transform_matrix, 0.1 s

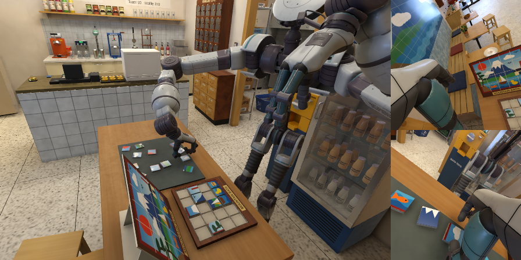R 512 -217 30, 0 0 -100, -98 20 0, 29, tips 24 24 133, 24 92 135, 9 54 92. L 648 304 505, 0 0 -100, -100 0 0, 119, tips 22 14 152, 30 -130 154, 6 -130 154. Base. Camera 1091 474 666, -60 -65 -47, -75 66 5
right matrix: -0.203 -0.979 -0.003 0.512 -0.979 0.203 -0.001 -0.217 0.001 0.003 -1.000 0.030; gripper: 0.029; thumb: 0.024 0.024 0.133; index: 0.024 0.092 0.135; middle: 0.009 0.054 0.092
left matrix: -0.002 -1.000 -0.001 0.648 -1.000 0.002 0.004 0.304 -0.004 0.001 -1.000 0.505; gripper: 0.119; thumb: 0.022 0.014 0.152; index: 0.030 -0.130 0.154; middle: 0.006 -0.130 0.154
base: 0.000 0.000 0.000

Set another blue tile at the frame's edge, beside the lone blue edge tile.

right matrix: -0.203 -0.979 -0.003 0.512 -0.979 0.203 -0.001 -0.217 0.002 0.003 -1.000 0.024; index: 0.024 0.093 0.135
